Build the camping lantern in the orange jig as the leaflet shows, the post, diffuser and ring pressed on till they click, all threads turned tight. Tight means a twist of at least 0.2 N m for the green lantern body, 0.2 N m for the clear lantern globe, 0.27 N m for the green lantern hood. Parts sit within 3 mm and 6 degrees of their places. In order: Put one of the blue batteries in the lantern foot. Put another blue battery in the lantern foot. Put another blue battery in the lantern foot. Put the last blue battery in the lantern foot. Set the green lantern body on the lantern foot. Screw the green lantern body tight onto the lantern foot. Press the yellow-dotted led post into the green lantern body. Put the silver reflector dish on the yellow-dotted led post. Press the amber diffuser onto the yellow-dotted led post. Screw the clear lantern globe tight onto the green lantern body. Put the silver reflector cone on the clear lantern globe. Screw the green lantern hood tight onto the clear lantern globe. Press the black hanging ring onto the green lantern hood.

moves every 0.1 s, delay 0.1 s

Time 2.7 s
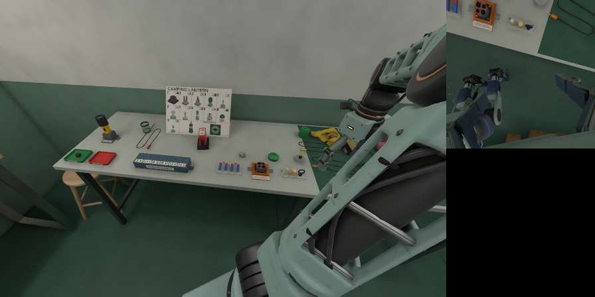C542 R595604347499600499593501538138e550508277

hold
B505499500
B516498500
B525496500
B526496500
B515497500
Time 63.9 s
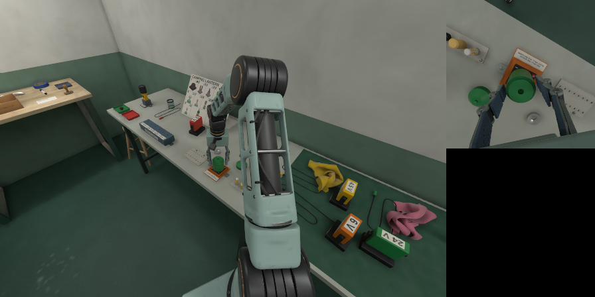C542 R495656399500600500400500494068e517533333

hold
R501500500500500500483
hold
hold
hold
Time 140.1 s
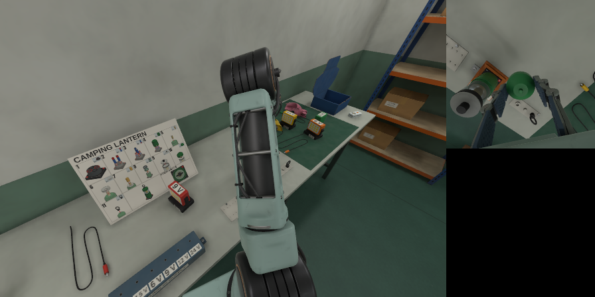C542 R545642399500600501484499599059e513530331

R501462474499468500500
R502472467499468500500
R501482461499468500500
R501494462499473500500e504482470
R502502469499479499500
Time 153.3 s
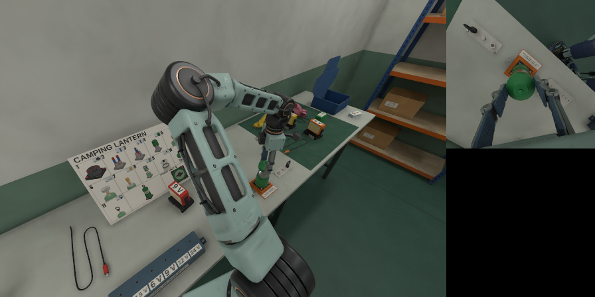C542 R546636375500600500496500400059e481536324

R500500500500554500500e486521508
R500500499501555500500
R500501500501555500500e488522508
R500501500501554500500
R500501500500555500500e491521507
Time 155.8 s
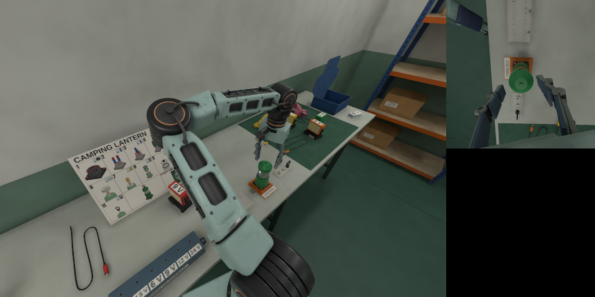C542 R547627375500600501415499553074e471555331

R523492517499457500460e527487510
R527498521499451500460e533488513
R529502521500449500460e534489513
R528506521500449500465e534492512
R527512519500449499500e532496511
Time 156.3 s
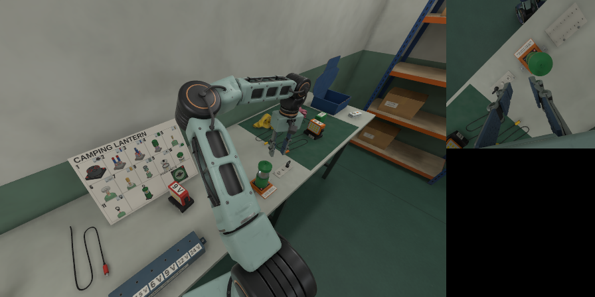C542 R561625385500600499404499471034e486548336

R525517519501449499500e530500511
R523521518501449500500e529502511
R523523517500449500500e529505512
R523524517500449499500e529507511
R523524517501449500500e529509510
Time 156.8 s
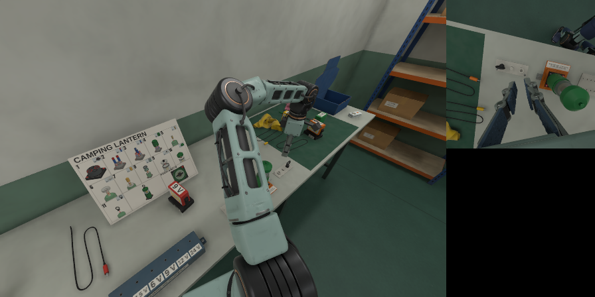C542 R574636395500600499469499405020e504549343

R522523517501449500500
R522523516500451499500
R518524513500459499500
R514524510501468500500
R508519506501482500500
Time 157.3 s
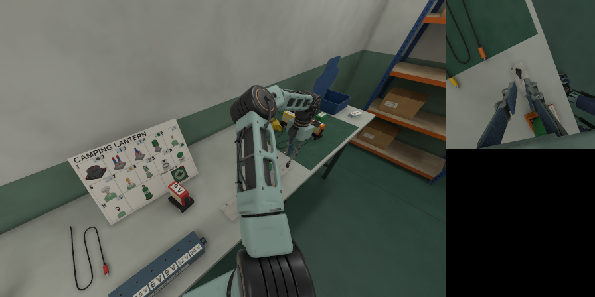C542 R585649403500600499552500415020e520555348

R503513503501492500500
R500506500
R500502499
R500500500
Re497503501
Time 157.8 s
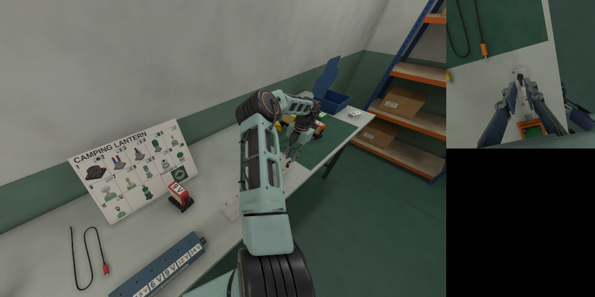C542 R587654404500600500562501422020e524557349

hold
hold
R500505500500500500497
R500511500
R500519500
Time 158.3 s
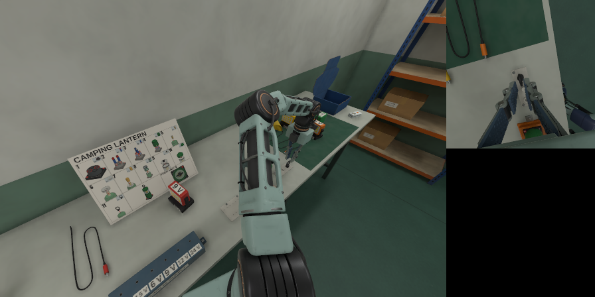C542 R587655404500600500562501422017e523558350

R500523501
R500520500
R500512500500500499500
R500505500
R500502500
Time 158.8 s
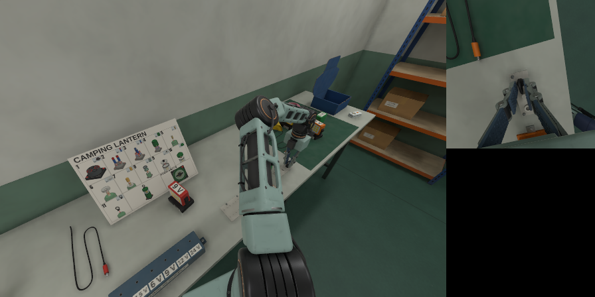C542 R587664404500600500562500422017e524563351

hold
R500500500500500500483
R500500500
hold
hold
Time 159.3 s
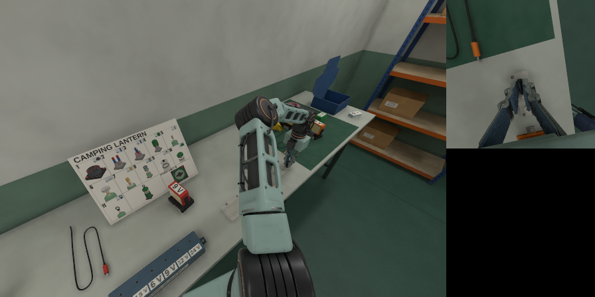C542 R587664404500600500562500422006e524563351

hold
hold
hold
hold
R500496500
R500492500
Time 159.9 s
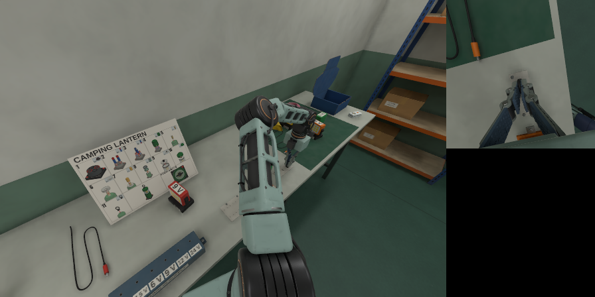C542 R587664404500600500562500422005e524563351

R498485498
R494478496
R486471491e483480492
R479468485
R474466481
